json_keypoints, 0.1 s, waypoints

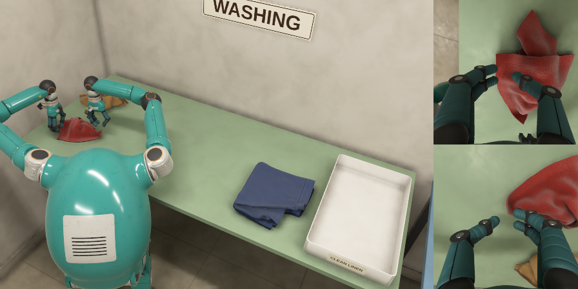R 523 84 89, 0 0 -100, 38 93 0, 22, tips 0 -19 143, 12 20 145, -12 21 145. L 523 287 69, 0 -1 -100, 96 -29 0, 23, tips 0 19 144, 12 -21 146, -12 -20 145. Base. Camera -1029 -357 1297, 75 -7 -66, -7 -100 3
{"right": {"points": [523.4, 84.8, 208.7, 515.3, 64.7, 88.7, 531.3, 104.0, 88.6], "thumb": [0.0, -19.0, 143.4], "index": [11.5, 20.5, 145.2], "middle": [-11.5, 20.7, 145.0]}, "left": {"points": [523.3, 288.3, 189.2, 544.0, 281.0, 69.3, 502.7, 293.6, 69.2], "thumb": [0.0, 19.4, 143.7], "index": [11.5, -21.4, 145.7], "middle": [-11.5, -20.3, 145.4]}, "base": [0.0, 0.0, 0.000]}

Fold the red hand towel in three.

{"right": {"points": [523.2, 85.3, 163.0, 517.1, 59.4, 43.1, 529.4, 110.1, 42.9], "thumb": [0.0, -25.1, 144.9], "index": [11.5, 24.2, 146.5], "middle": [-11.5, 24.5, 146.4]}, "left": {"points": [524.7, 288.0, 146.3, 549.3, 278.7, 26.4, 500.4, 295.5, 26.2], "thumb": [0.0, 24.8, 144.9], "index": [11.5, -24.2, 146.5], "middle": [-11.5, -23.7, 146.5]}, "base": [0.0, -0.1, 0.000]}
